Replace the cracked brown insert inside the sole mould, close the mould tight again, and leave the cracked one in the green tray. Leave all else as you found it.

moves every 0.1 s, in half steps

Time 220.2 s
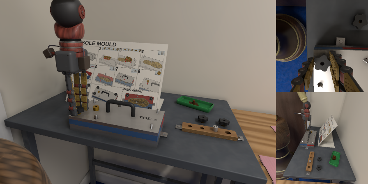C520 R451563374500600499532501595033e445404318

R503496498503604501511
R503496498502568499500
R503496498500528500500
hold
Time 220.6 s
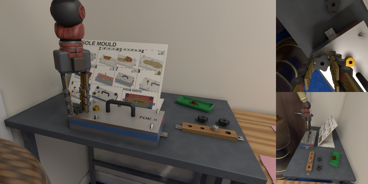C520 R451563374499600499575501566034e445404318

R503496498502500499500
hold
hold
hold
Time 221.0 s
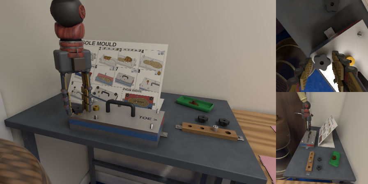C520 R452563374500600500575500566044e445404317

hold
R501498497500454500500
R501498497500408500500
R501498497500390500500
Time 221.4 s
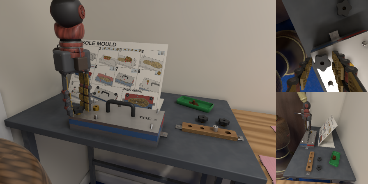C520 R452563374500600500549500587044e445404317

R502496499500388500500
R502496499500388500500
R503496498500388500500
R502498496500388500500
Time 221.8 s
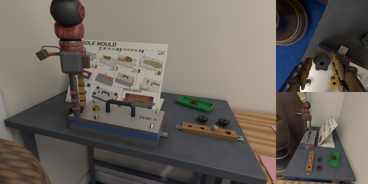C520 R452563374500600500478500598044e445404317

R501498497500388500500
R501498497500388500500
R502496499502388499500
R503496498502388499500
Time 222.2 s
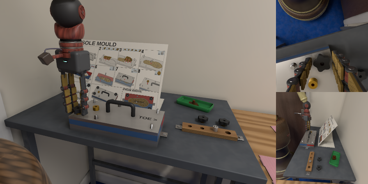C520 R452563374500600500408500539044e445404317

R502496499500388500500
R502498499499388498500
R502498499499388498500
R501498497500388500500
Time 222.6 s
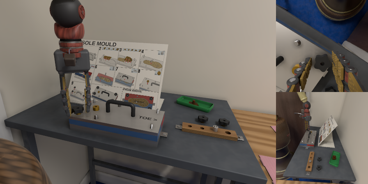C520 R452563374500600500405500468044e444404318

R501496497500388500500
R501496497502388499500
R502496499502388499500
R501498497500390500500
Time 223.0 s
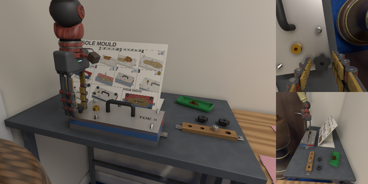C520 R452563374500600500461500408044e444404317

R502498499500390500500
R502498499500388500500
R501496497500388500479
R501496497500388500500
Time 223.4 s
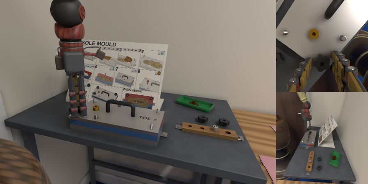C520 R452563374500600500551500414044e445404318

R501496497500396500500
R502496496500434500500
hold
hold
